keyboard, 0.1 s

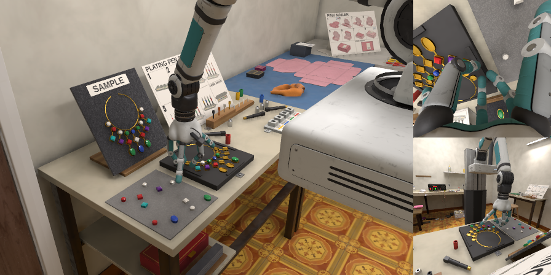R -62 570 907, 0 100 0, -90 0 44, 19, tips 0 -19 147, 109 -36 132, 10 13 148, -11 14 147, -110 -36 131. Base. Camera 1371, 0 47 88, 100 0 0

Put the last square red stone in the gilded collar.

> a16 s14 z10
